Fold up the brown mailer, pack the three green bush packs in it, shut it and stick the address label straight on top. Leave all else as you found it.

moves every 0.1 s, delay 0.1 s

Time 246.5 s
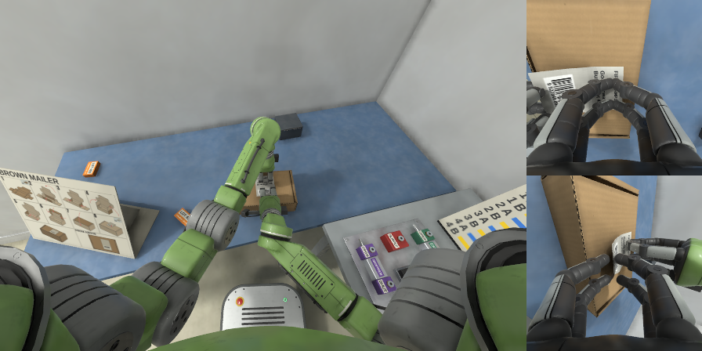C556 R501663341494561579495421561007t518486646i518509646m482511646r482487647e559616237 L499668365500600501492499600000t519502645i518493645m482495645r482504645e469613295 E498556

R500499497i500503500
R500499496
R501499495
hold
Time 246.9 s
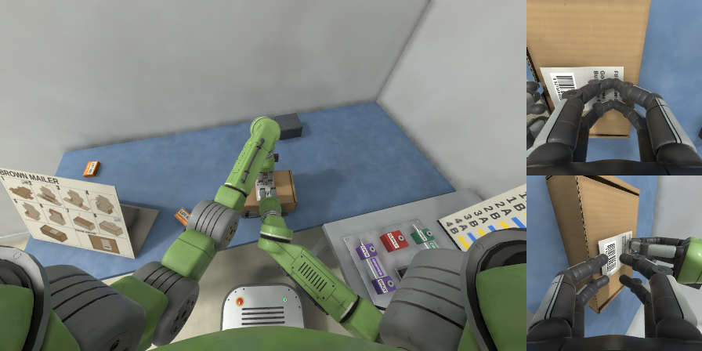C556 R501663339494561579495421561015t518484647i518515647m482515647r482484646e560616237 L499668365500600501492499600000t519502645i518493645m482495645r482504645e469613295 E498556

hold
hold
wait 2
R499501500
hold
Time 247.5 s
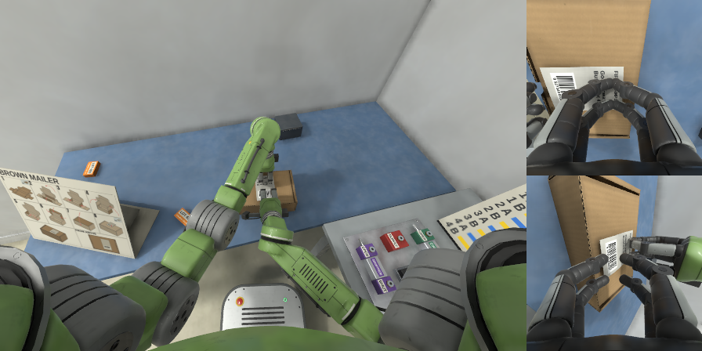C556 R502663339494561579495421561015t518484647i518516647m482515647r482484646e560616236 L499668365500600501492499600000t519502645i518493645m482495645r482504645e469613295 E498556

hold
R501499498
R512495488
R524491479 L498506498
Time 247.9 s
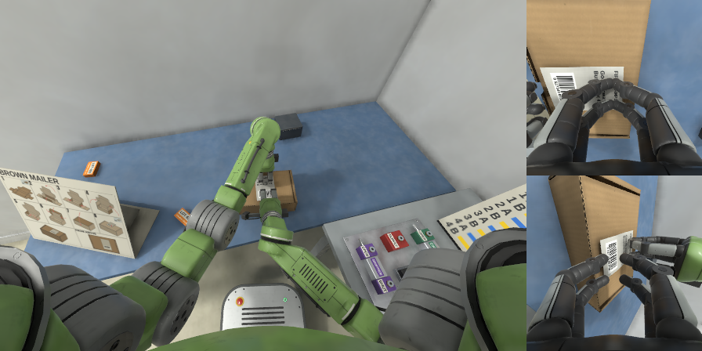C556 R502663338494561579495421561015t518484647i518516647m482515647r482484646e561616236 L499668365500600501492499600000t519502645i518493645m482494645r482504645e469613295 E498556

R535489480 L498500498
R541490486 L498493498
R544491491 L499488499
R541491492 L499487498
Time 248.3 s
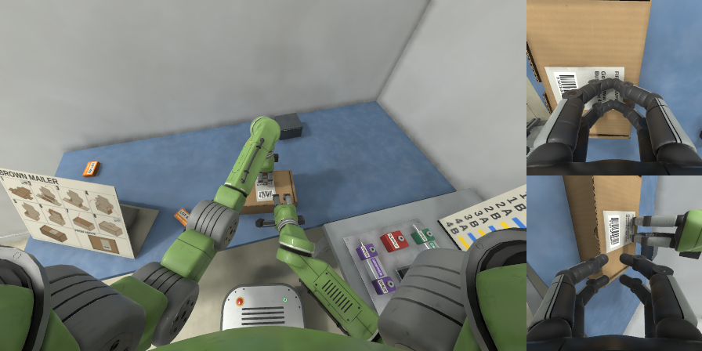C556 R515659331494562578495421561015t518484647i518516647m482515647r482484646e569620223 L499668365500600500493500600000t519502645i518493646m482494646r482504645e468612294 E498556

R526493494501501500500 L499491488
L500495479
R501499499 L501499479
L501503485
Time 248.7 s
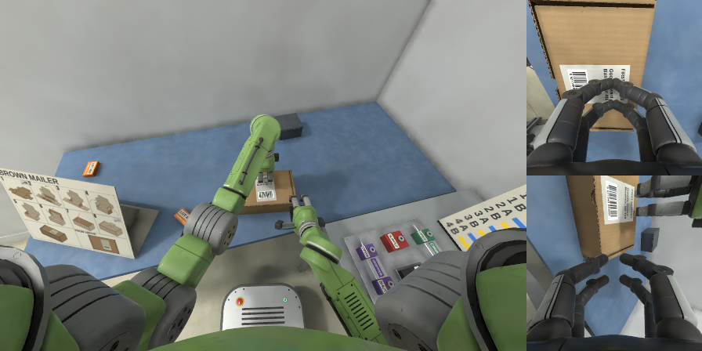C556 R526656329494561579496421561015t518484647i518516647m482515647r482484646e567620212 L499664361500600500492500600000t519502645i518493646m482494646r482504645e468612291 E498556

L500506492t500476484i500536475
L499508495t500482488i500528482m500530481r500471481
L500509498500501500500t500489493i500519490m500521489r500480489
L500509499t500496497i500509496m500511495r500490495
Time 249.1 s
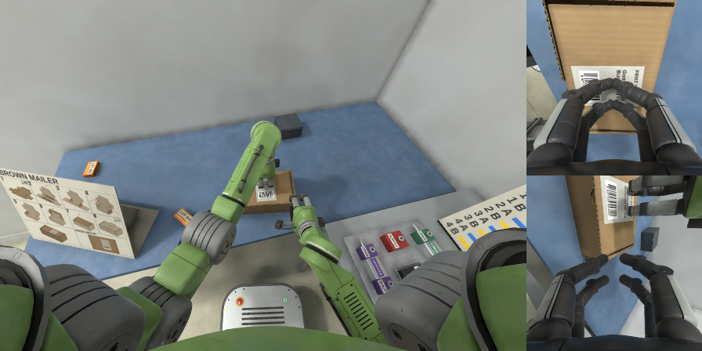C556 R526656329494561579496421561015t518484647i518516647m482515647r482484646e567620212 L499666357500600500492500600000t519502645i518493646m482494646r482504645e467614287 E498556

L499507499t500501500i500501500m500503499r500498499
L499504499t500501499m500502498r500498498
L499503498i500500499r500498498
Lt500495497i500508496m500510495r500491495
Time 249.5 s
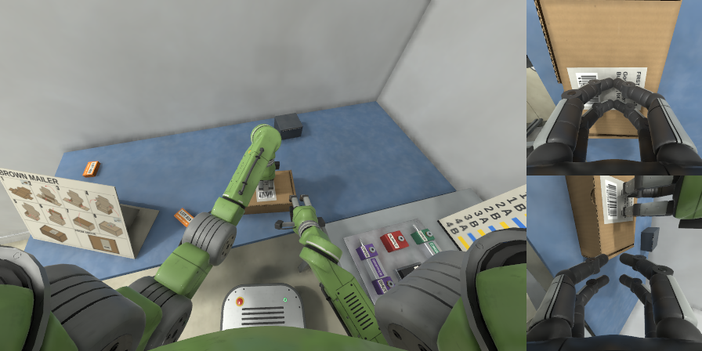C556 R526656329494561579496421561015t518484647i518516647m482515647r482484646e567620212 L499668357500600500493500600000t519505645i518492646m482493646r482505646e467615287 E498556

L499497499t500484491i500522487m500524486r500476486
L499491499t500475485i500534477m500536475r500465475
L499487499t500504502i500497502m500497502r500503502
L499488496t500502502i500500502m500500502r500501502
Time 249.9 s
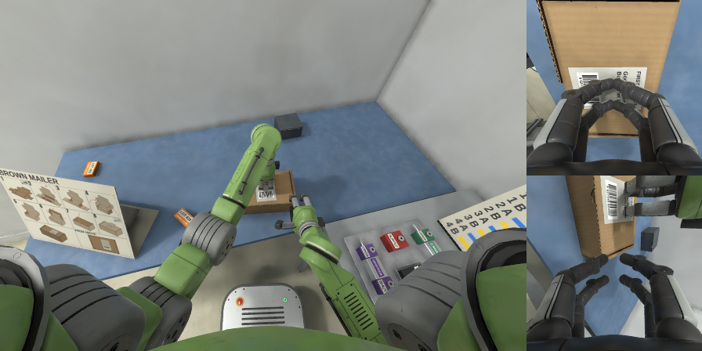C556 R526656329494561579496421561015t518484647i518516647m482515647r482484646e567620212 L499667357500600500493500600000t519503644i518493644m482494645r482504645e467615287 E498556

L500491487
L501494479i500503501m500502500
L501499476t500493497i500512495m500513494r500488494
L501503478t499482490i500526484m500527483r500473484
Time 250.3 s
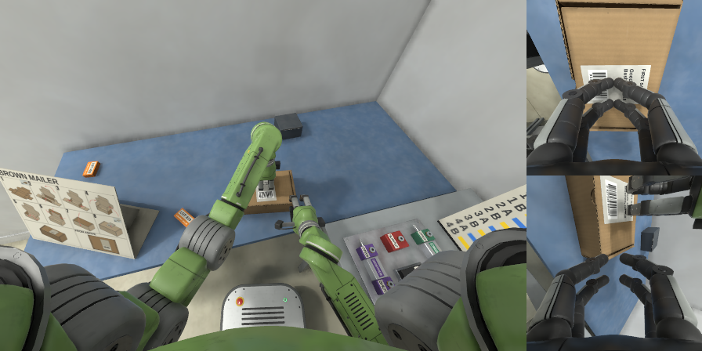C556 R526656329494561579496421561015t518484647i518516647m482515647r482484646e567620212 L499663352500600501493499600000t519506646i518492647m482493647r482507647e466614283 E498556

L500506487t499480488i500529481m500530481r500470481
L500508495t500487493i500519489m500520489r500480489
L499510499t500495497i500508496m500510495r500490495
L499510500t500500499i500501499m500502498r500498498
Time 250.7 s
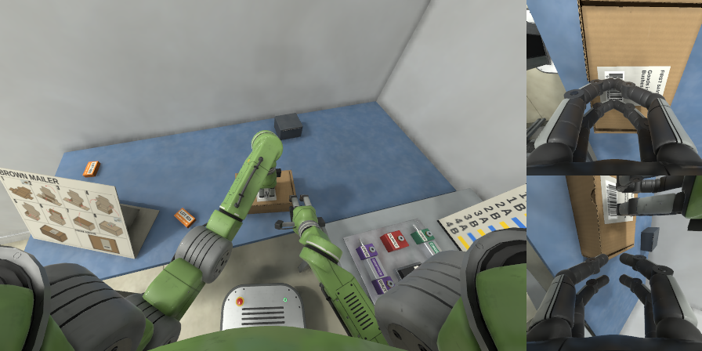C556 R527656329494561579496421561015t518484647i518516647m482515647r482484646e567620212 L500666347500600500493500600000t518505645i518495646m482495646r482505646e465616279 E498556

Re500499500 L499508500t500500499i500501499e500507501
L500505499t500500499
Lm500503499r500497499
Lt500489495i500516492m500517492r500484492
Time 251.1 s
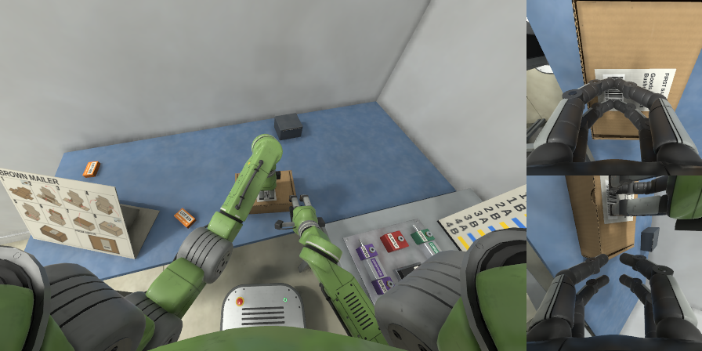C556 R526657329494561579496421561015t518484647i518516647m482515647r482484646e567620212 L500669347500600500493500600000t519507645i518493646m482493646r482506645e465619279 E498556

Lt500479489i500528482m500530481r500470481
Lt500475485i500534476m500536475r500464475
L499501499i500534476
hold
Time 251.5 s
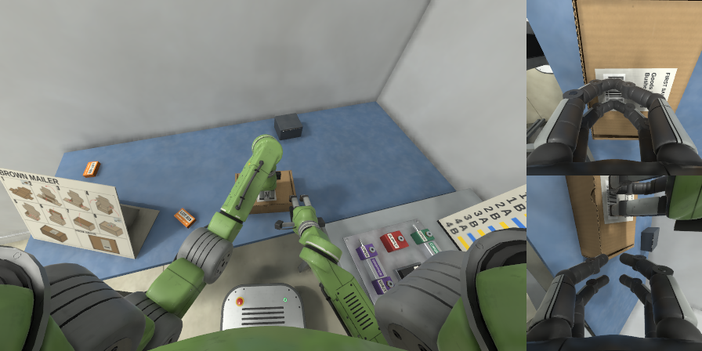C556 R527657329494561579496421561015t518484647i518516647m482515647r482484646e567620212 L500669347500600500493500600000t519504644i518495645m482495645r482504645e465619279 E498556

Lt500477485
hold
hold
R500500499 Lt500476486i500535476m500536475r500465476
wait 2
Lt500476485
hold
R499491505497499500500t501495500i500505500m500505500r500495500e491504506 L496491500t500481488i500530480m500531480r500470480
R499475515492497499500t501489500i500511500m500511500r500490500e474515519 L491472501500500498500t500502498i500506495m500507495r500494495
R498462523489495499500t500485499i500516500m500516499r500485500e464522536 L480461506500500495500t500523502i500476502m500476502r500525502
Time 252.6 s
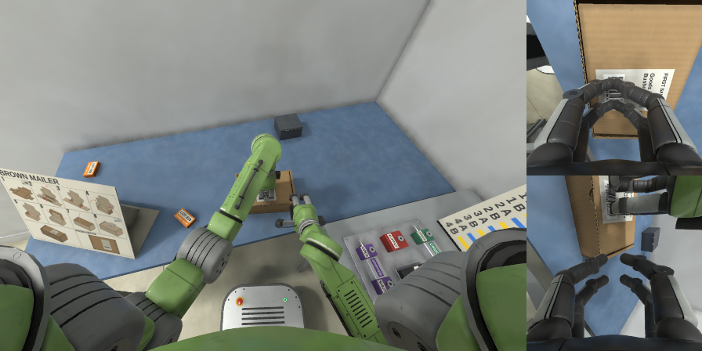C556 R526655330494563577495423563019t518482647i518517647m482517647r482482646e566621212 L499667347500600500493500600000t519504645i518494645m482495645r482504645e465619279 E498556

R497458525488494498500t500483499i500518500m500519499r500482500e464520551 L464468510500500492500t500536502i500465502m500466502r500534502
R497466519490494498500t500484500i500517500m500517500r500483500 L452477514500500490500m500466502r500534502
R498482510 L449482515501500489500
L450482515501500489500e477498507
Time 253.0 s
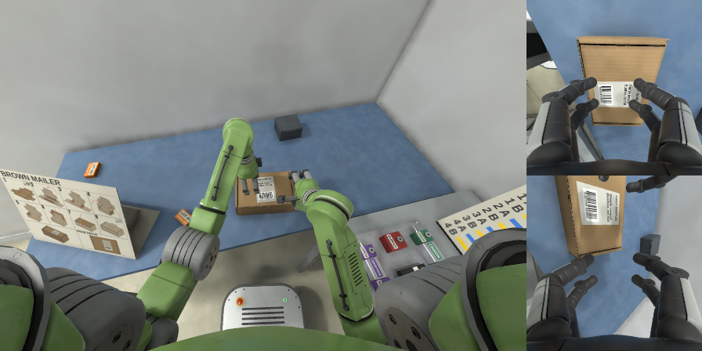C556 R526642338489574567488432573059t519462647i518537647m482537647r482463647e553629228 L485656351513599501493500600058t519538647i518464647m482464647r482535647e459615279 E498556

L451482513501500489500
L451482514501500489500
L450482515500500489500
L460486512500500492500
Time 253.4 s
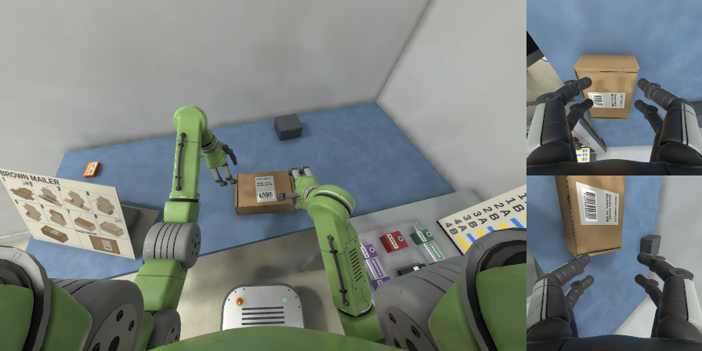C556 R526641339489574566488433573066t519459647i518541647m482540647r482459646e552629231 L464648358529596502493500600065t519541647i518460647m482459647r482541647e449612282 E498556

L479493506
hold
hold
hold
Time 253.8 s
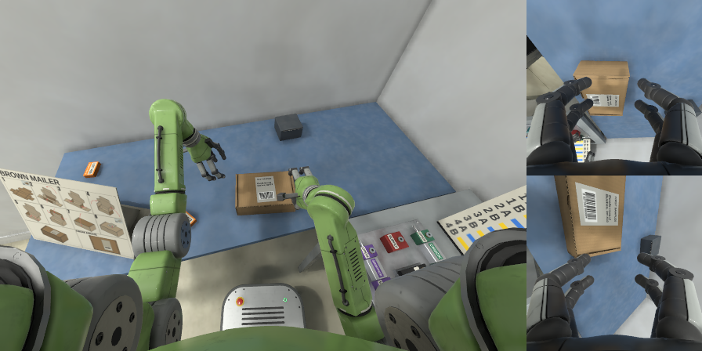C556 R526641339490574566488433573066t519459647i518541647m482540647r482459646e553629231 L457645360534594502493500600065t519541647i518460647m482459647r482541647e444609285 E498556

hold
L512504499500499502500t500497500i500503500m500503500r500497500
L523507499500500505500t500492500i500508500m500508500r500492500
L529509499500500507500t500488500i500512500m500512500r500488500
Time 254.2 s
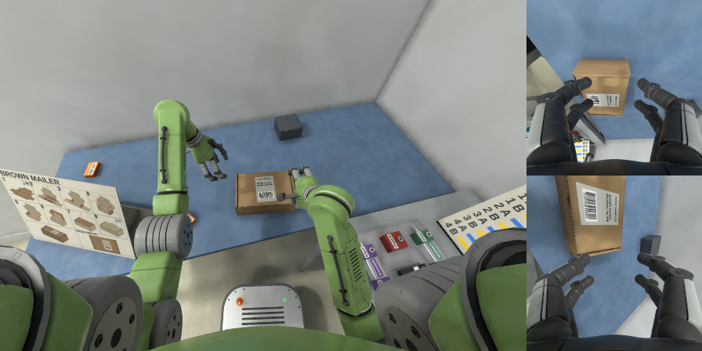C556 R526641339490574566488433573066t519459647i518541647m482540647r482459646e552629231 L460646360532595502493500600063t519539647i518461647m482460647r482540647e445609286 E498556

L530508499500500507500t500488500i500512500m500512500r500488500
L530508499500500506500t500487500i500513500m500512500r500488500
L529508499500500506500t500487500i500513500m500513500r500488500
L529509500500500507500t500488500i500513500m500513500r500488500
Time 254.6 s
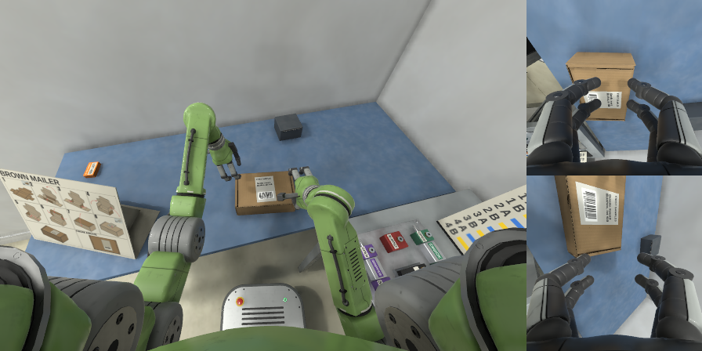C556 R526641339490574566488433573066t519459647i518541647m482540647r482459646e552629231 L472650360523597502493500600033t519524647i518475647m482474647r482526647e450611286 E498556

L529508500500500507500t500494500i500506500m500506500r500495500
L529509499500500506500t500497500i500505500m500506500r500495500
L529508499500500506500t500497499i500505499m500505499r500496499
L529508499500500506500t500493497i500510496m500510496r500491497
